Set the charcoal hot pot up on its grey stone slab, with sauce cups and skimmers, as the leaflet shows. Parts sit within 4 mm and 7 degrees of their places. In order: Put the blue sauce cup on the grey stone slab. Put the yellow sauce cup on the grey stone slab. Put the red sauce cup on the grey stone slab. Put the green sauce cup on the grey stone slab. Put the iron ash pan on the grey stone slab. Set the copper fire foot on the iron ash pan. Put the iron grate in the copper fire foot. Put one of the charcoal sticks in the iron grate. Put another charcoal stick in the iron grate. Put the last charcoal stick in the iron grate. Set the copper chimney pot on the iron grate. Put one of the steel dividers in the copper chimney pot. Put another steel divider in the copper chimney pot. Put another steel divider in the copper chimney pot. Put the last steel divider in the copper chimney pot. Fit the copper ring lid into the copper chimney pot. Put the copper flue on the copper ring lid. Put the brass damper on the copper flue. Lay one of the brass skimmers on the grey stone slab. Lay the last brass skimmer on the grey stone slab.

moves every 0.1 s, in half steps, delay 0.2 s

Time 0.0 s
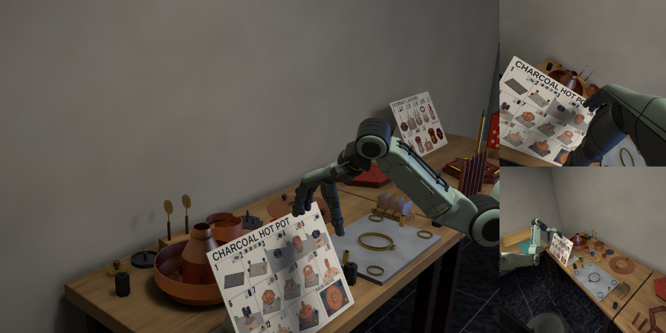C520 R541644553500600500436500577115t519487648i527625649m505626650r484626645e634636538

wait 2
Ri501500500m501500500r500488501
Ri502500500m502500500r500451492
Ri503500500m502500500r502429465
Rm502500500r503439437
Rr503470444
Rr501494468
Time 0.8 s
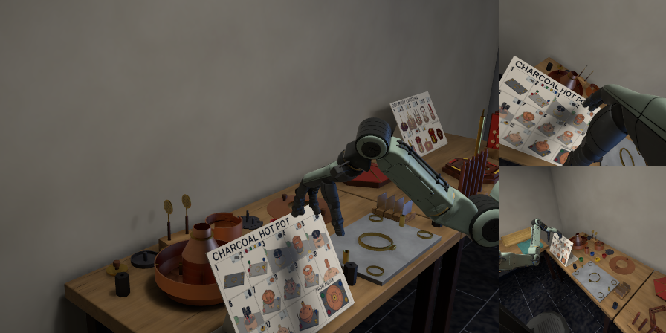C520 R541644553500600500436500577115t519487648i530625649m507626650r485554612e634636538

hold
Ri500499500
R509500513t500504501i500494501m500496500
R524500532500502500500t500507501i500491501m500493500
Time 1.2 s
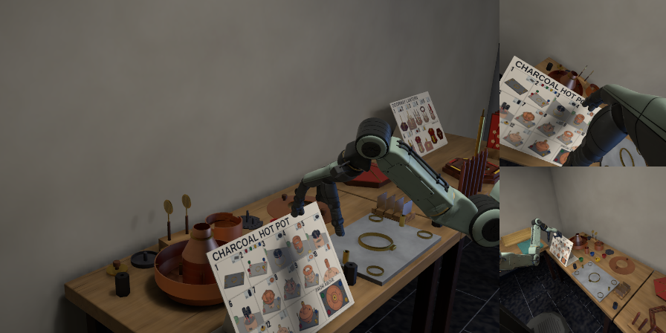C520 R541644553500600500436500577115t519487647i530625649m508626650r486548580e634636538

R540500555500506500500t500510501i500489500m500490500
R552498574500506500500t500510500i500489500m500489500
R562500585500506500500t500511500i500489500m500489500
R567500593500508500500t500510500i500496500m500489500
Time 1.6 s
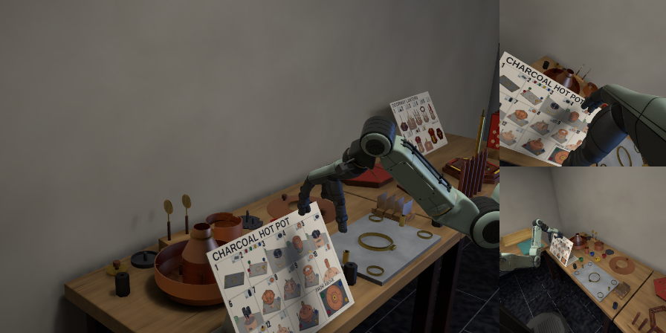C520 R547644561500600500438500579100t520496649i530613650m508617650r486548580e638640544

R570500596500508497500t500505500i500496500m500495500
R571500598500508497500i501500500m501500500
R571500598501510499500t500508500i500495500m500498500r500500498
R571502598501510499500t500501500i500499500m500498500r500500499
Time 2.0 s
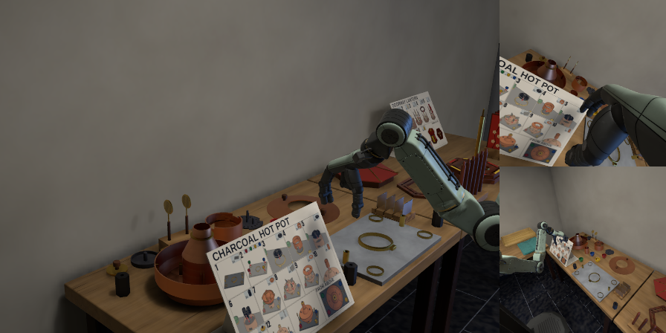C520 R564643584499600500443500582081t520506649i530606650m508607650r486548580e647646553

R570500596501508499500t500504500i500498500m500497500
R571500595500508500500t500498500i500501500m500499500r500500501
R574500595499508499500
R574500595500508497500i500501500
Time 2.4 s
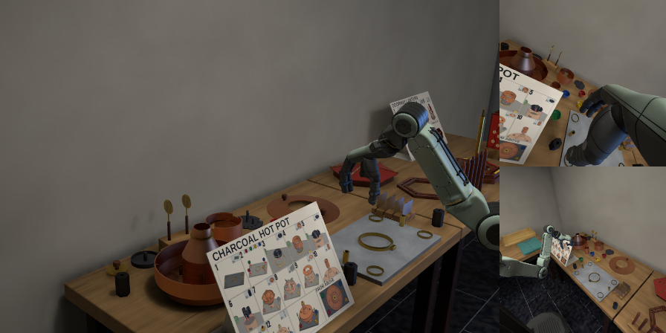C520 R580643605499600500449500586075t520509649i531604650m508605650r486548579e655650563

R576500594501508499500
R579500591501508499500
R580500589501510499500
R581500588501510499500
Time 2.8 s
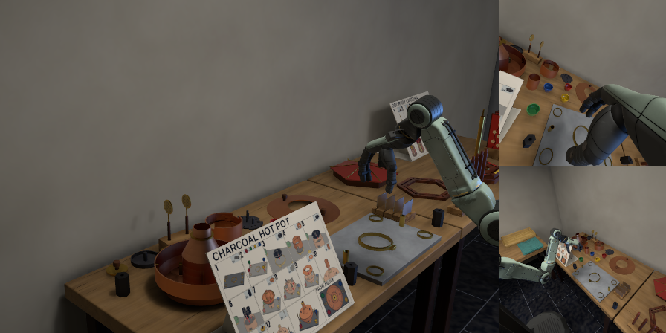C520 R595644623500600499453500588077t520508649i531604650m508605650r486548580e663652572

R583500587501508499500
R584500585500508500500
R585500583500508500500
R587500583501508499500
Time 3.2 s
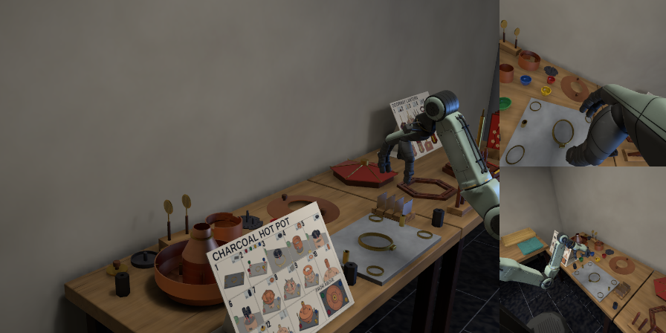C520 R614644643500600499459501591077t520508649i531604650m508605650r486548580e671652580

R590500580501508499500
R590500577501510499500
R590498577503510500500
R592498576503508500500
